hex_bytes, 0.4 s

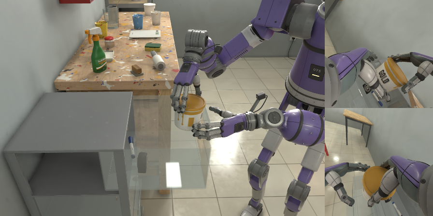R 96 462 754, 14 97 -20, -59 -7 -80, 96, tips 14 -14 122, 21 109 123, 3 104 125, -12 100 122. L 138 503 727, -84 10 53, 53 0 85, 96, tips 15 20 119, 21 -114 120, 4 -115 120, -13 -115 117. Camera 780, 0 54 84, 100 0 0

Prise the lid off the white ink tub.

7FB8037F67ED81F8000D88008008008008008008008008008008008007F88019F57FF800800000800800800800800800800800800800800800
